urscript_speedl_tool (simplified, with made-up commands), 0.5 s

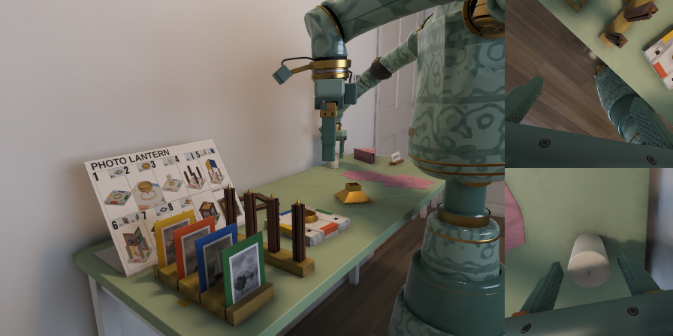R 373 332 1608, -1 100 0, -80 -1 60, 68. L 135 112 615, 0 100 1, 23 -1 97, 110. Base. Camera 394, -1 23 97, 100 5 0

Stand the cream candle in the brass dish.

right: speedl(in_tool([0.001, -0.001, 0.006, 0.00, 0.00, 0.00]), a=5)
right: rq_move(190)
left: speedl(in_tool([0.000, 0.000, 0.000, 0.00, 0.00, 0.00]), a=5)
left: rq_move(0)
set_base([0.000, 0.000, 0.000])
